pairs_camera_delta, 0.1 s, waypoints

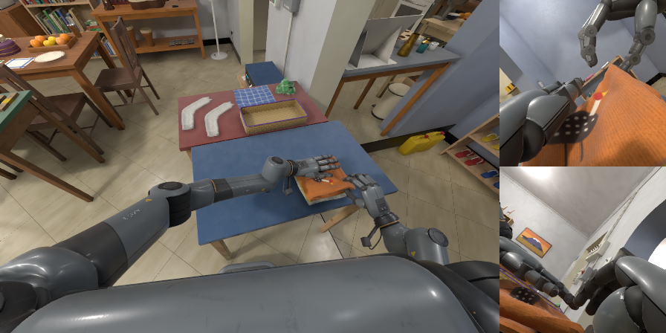R 363 71 616, -25 -31 92, -14 -92 -35, 33, tips 16 22 123, 26 72 124, 6 72 125, -15 72 121. L 271 44 707, 48 38 79, -83 48 28, 28, tips 58 -103 74, 33 -143 96, 6 -153 102, -22 -145 97. Camera 649, 0 -57 -82

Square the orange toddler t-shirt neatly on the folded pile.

R: position x=+2 y=+7 z=-5 rotation rx=-0.3 ry=+0.6 rz=-0.3 grip=+1 thumb thumb_x=+0 thumb_y=+0 thumb_z=+0 index index_x=+0 index_y=+0 index_z=+0 middle middle_x=+0 middle_y=+0 middle_z=+0 ring ring_x=+0 ring_y=+0 ring_z=+0 | L: position x=-1 y=-1 z=-1 rotation rx=-0.4 ry=-0.4 rz=+0.2 grip=+1 thumb thumb_x=+1 thumb_y=+0 thumb_z=+0 index index_x=-1 index_y=+0 index_z=+0 middle middle_x=+0 middle_y=+0 middle_z=+0 ring ring_x=+0 ring_y=+1 ring_z=+1
